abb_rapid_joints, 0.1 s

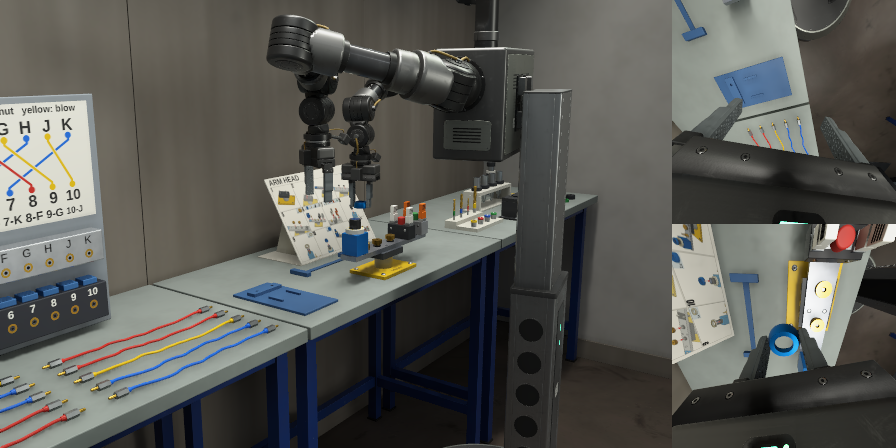R joints 93 10 -111 108 -69 -4 94, 443 -83 206, 0 0 -100, -100 -5 0, 41. L joints 113 46 -119 135 -71 3 -135, 391 300 303, 0 0 -100, -76 65 0, 110. Torso joints 935. Base. Camera -407 1847 613, 43 -88 -22, -90 -43 -1
T_ROB_R: MoveAbsJ [92.6,10.5,-111.4,108.5,-69.4,-4.2,94.1], vmax, fine, tool0;
T_ROB_R: g_MoveTo 40.8;
T_ROB_L: MoveAbsJ [112.6,46.4,-118.8,135.2,-70.7,2.6,-135.0], vmax, fine, tool0;
T_ROB_L: g_MoveTo 110.0;
Set_torso [934.5];
Set_base [0.0,0.0,0.0];

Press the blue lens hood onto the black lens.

T_ROB_R: MoveAbsJ [93.0,3.1,-108.8,106.2,-71.2,-2.2,99.5], vmax, fine, tool0;
T_ROB_R: g_MoveTo 30.8;
T_ROB_L: MoveAbsJ [112.6,46.3,-118.8,135.2,-70.6,2.6,-135.0], vmax, fine, tool0;
Set_base [-0.1,0.0,0.0];
